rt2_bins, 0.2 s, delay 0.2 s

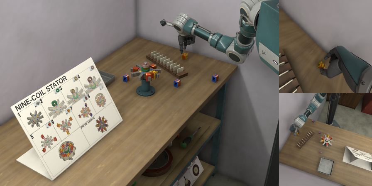R 102 -711 860, 0 1 -100, -66 -75 -1, 21, tips 15 22 124, 15 73 126, 7 43 74, -10 40 66, -22 40 59. Base. Camera 895 1049 1858, -25 -80 -55, -95 30 -1

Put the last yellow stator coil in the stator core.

0 128 128 122 128 128 128 198 128 128 128 128 128 128 128 128 128 128 128 128 128 128 128 128 128 128
